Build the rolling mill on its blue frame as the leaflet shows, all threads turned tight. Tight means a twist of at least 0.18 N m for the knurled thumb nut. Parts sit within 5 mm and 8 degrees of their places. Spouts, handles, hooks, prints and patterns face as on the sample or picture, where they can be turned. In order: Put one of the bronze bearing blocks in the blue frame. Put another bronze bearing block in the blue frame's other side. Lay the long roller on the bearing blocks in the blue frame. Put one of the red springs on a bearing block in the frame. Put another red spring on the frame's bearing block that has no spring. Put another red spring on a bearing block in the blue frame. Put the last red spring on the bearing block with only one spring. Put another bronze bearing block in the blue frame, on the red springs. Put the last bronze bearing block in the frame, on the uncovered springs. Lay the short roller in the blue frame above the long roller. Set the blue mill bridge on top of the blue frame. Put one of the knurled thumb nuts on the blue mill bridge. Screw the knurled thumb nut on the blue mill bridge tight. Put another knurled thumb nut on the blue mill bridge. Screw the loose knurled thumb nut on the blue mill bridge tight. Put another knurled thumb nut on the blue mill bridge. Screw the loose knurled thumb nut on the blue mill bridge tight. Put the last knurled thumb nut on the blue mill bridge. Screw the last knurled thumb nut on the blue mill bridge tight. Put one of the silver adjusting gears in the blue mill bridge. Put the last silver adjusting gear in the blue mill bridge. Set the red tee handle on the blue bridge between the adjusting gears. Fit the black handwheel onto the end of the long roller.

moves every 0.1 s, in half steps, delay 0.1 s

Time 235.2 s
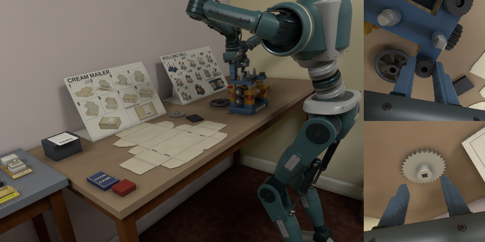C520 R583599720489591541404500474046e648517664 L555573590500600502430501428025e517491530

L500502500500624502500e493514497
L500502500500622502500
L500502500500622502500
L500502500503624504500
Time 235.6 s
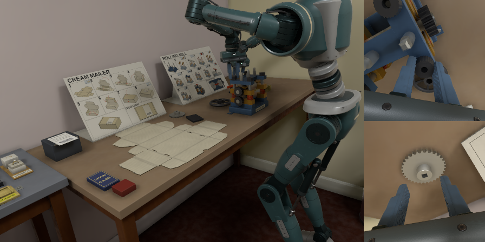C520 R583599720489591541404500474046e648518664 L555573590501600501400501510025e515495530

L500502500503624504500e496512499
L502502500503624504500
L502502500503624504500
L502502500502622502500e498508500
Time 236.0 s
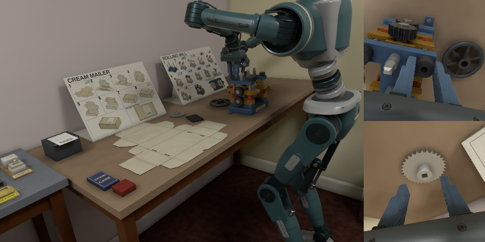C520 R583599720489591541404500474046e648518664 L555573590500600501437500577025e514497529

L502500500504624501500
L502502500504622501500
L502500500504624501500e498510498
L502500500504624499500
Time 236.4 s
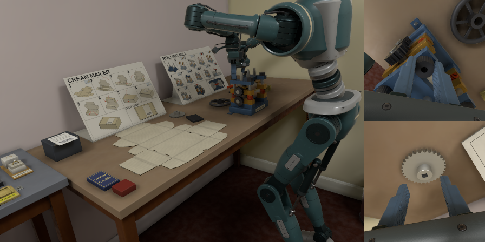C520 R583599720489591541404500474046e648518664 L555573590500600500532500595025e514500530

L502502500504624499500
L502500500504622499500e497508496
L502500500504622499500
L502502498502622500500
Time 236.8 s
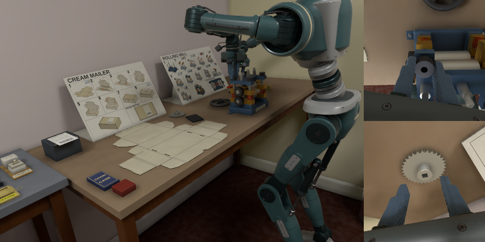C520 R583599720489591541404500474046e648517664 L555573590499600501590501545025e513502530

L502502498502622500500
L502502498502614500500e497506494
L502500498502574500500
hold
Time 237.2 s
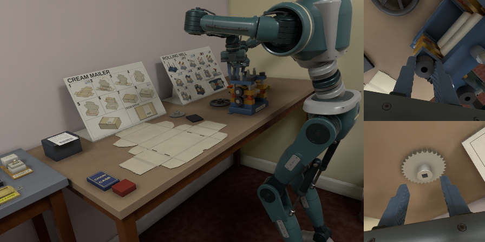C520 R583599720489591541404500474046e648518664 L555573590499600501592501461025e513504529

hold
hold
L502500498502450498510
L502500498502400498508
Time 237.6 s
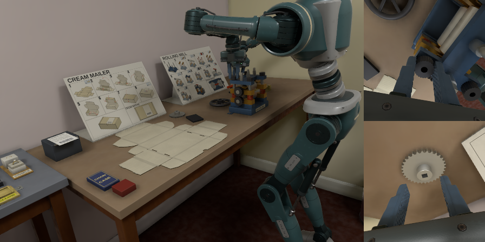C520 R583599720489591541404500474046e648518664 L555573590499600501593501462025e513504529

L500500498502380498500e502490498
L498500500500378500500
L500500502500376500500
L500500502500376498500
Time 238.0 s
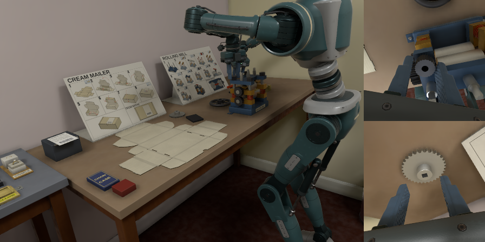C520 R583599720489591541404500474046e648517664 L555573590499600501583500556033e513502529

L500500500500378498500e502488500
L500500500500378498500
L500500500500378500500
L500500500500378500500e504486501
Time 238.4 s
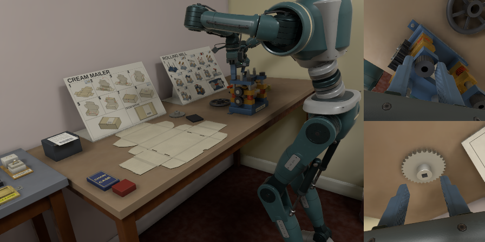C520 R583599720489591541404500474046e648517664 L555573590500600501508499600033e514500529

L500500500500378498500
L500500498500378498500
L500500498500376498500
L500500500500376500500e504484501
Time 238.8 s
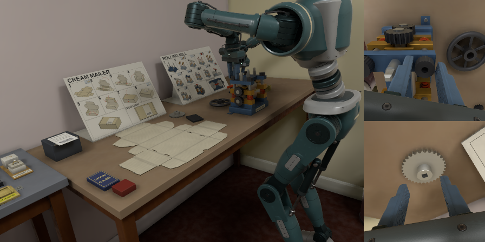C520 R583599720489591541404500474046e648518664 L555573589500600502427499569033e514498529

L500500500500378500500
L500500500500378500500
L500500500500376498500e506484501
L500500500500378498500
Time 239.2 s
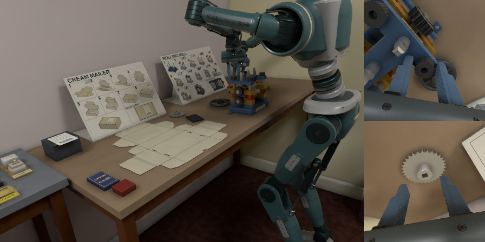C520 R583599720489591541404500474046e648517664 L555573589500600502400500497033e515495530

L500500500500378500500
L500500500500378500500e507482503
L498500500500378498500
L500500500500378498500
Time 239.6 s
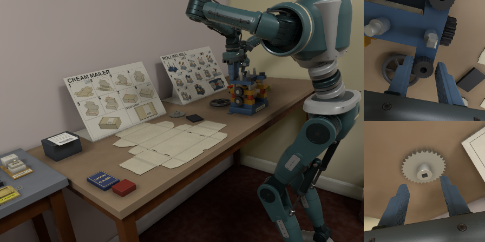C520 R583599720489591541404500474046e648517664 L555573590500600502449502414033e517491530

L500500500500376498500e511478504
L500500500500394500467
L500500500500478500500
L500500500500566500500
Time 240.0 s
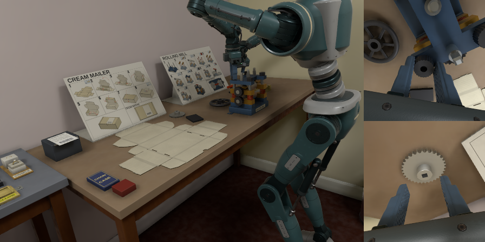C520 R583599720489591541404500474046e648517664 L555573590499600502512502401026e518488531

L500500498498614500500
L500500498498624502500e492518497
L500500498500622502500
L500500498500622502500
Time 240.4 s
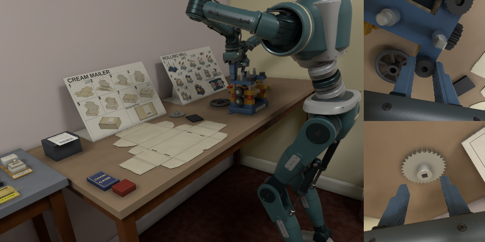C520 R583599720489591541404500474046e648518664 L555573590500600502438502422025e517491530

L499500496500624502500e496512499
L499500496500622502500
L500500498501622504500
L500500498503624504500
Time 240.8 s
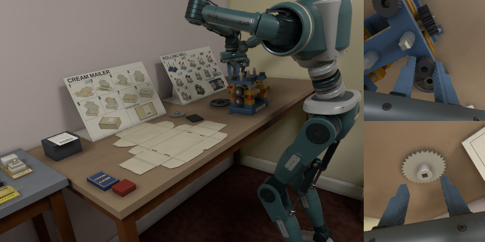C520 R583599720489591541404500474046e648517664 L555573590501600501401501510025e515496530

L500500498503624504500e495510497
L499500496503622504500
L499500496503622504500
L500500498503622504500e495510497
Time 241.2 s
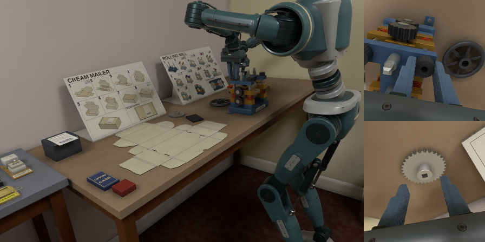C520 R583599720489591540404500474046e648518664 L555573590501600501437500578025e514498529

L500500498505622503500
L500500498504622501500e497508496
L500500498504624501500
L500500498504622501500
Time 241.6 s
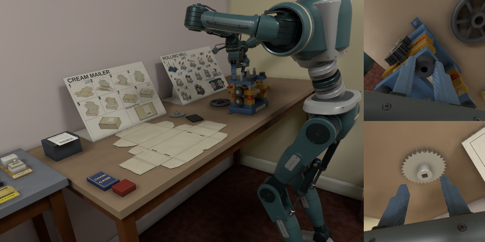C520 R583599720489591540404500474046e648518664 L555573590500600500532500595025e514501530

L500500498504624501500e497504494
L500500498504622499500
L500500498502622500500
L500500498502622500500
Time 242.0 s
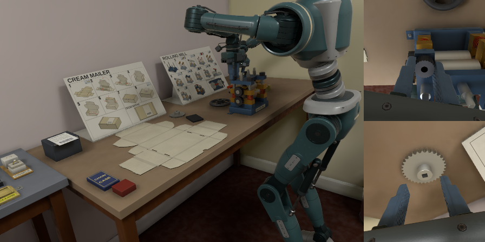C520 R583599720489591541404500474046e648517664 L555573590499600500590500544025e513502530

L500500498502622500500e497510496
L500500498502614500500
L500500498502572500500
L500500498502528500500
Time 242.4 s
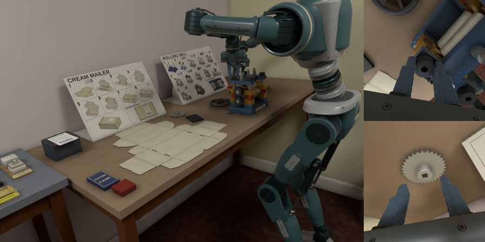C520 R583599720489591541404500474046e648518664 L555573590499600501593501463025e513504529

hold
hold
L500500498502450498510e499492494
L500500498502400498508
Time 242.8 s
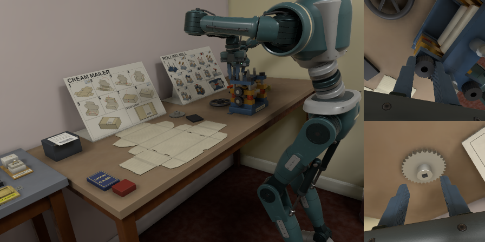C520 R583599720489591541404500474046e648518664 L555573590499600501592501461026e513504529

L500498500502378500500
L500500500500378500500
L500500500500378498500e502490500
L500500500500376498500
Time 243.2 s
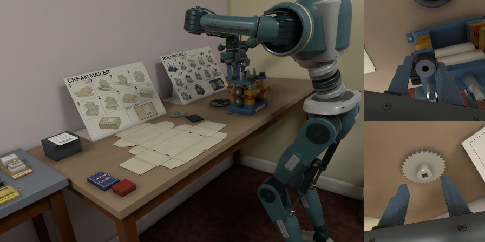C520 R583599720489591541404500474046e648518664 L555573589500600501589500546033e513503529

L500500502500378500500
L500500500500376500500e505490503
L500500500500378498500
L502498500500378498500
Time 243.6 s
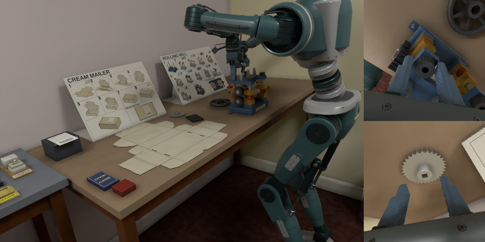C520 R583599720489591541404500474046e648518664 L555573589499600501519499598033e514501529

L500498500500378500500e504486501
L500500500500378500500
L500500500500376500500
L500500500500376498500e504484501
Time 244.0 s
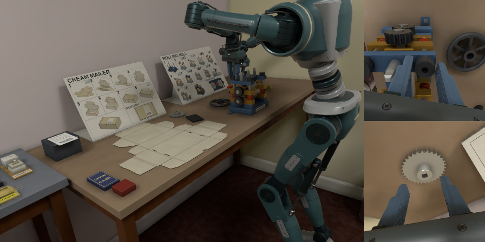C520 R583599720489591541404500474046e648518664 L555573589500600501435499576033e514498529

L500500500500378498500
L500500500500378500500
L500500500500376500500
L500500500500378500500e506482501
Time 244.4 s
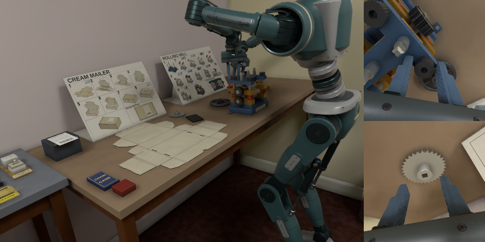C520 R583599720489591541404500474046e648517664 L555573589500600502401500485033e515495530

L500500500500378498500
L500500500500378498500
L498498500500376500500e508480503
L500498500500376500500
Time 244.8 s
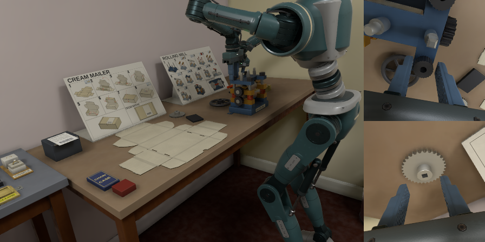C520 R583599720489591541404500474046e648518664 L555573589500600502440501420033e516492530

L500500500500376498500
L500500500500394498467e509482505
L500500500500478500500
L500500500500566502500
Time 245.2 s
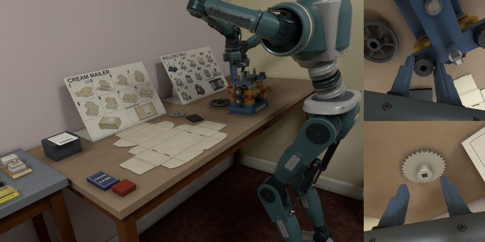C520 R583599720489591541404500474046e648517664 L555573590500600502514502401026e518488531

L502500498500612500500
L502500498500624502500
L502500498500626502500e493514497
L501500496500626502500
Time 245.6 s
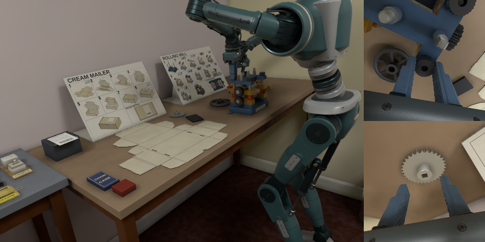C520 R583599720489591541404500474046e648517664 L555573590500600502432501427025e516492530

L501500496500626502500
L499500496500626502500
L499500496500624502500e495510497
L499500496503626504500
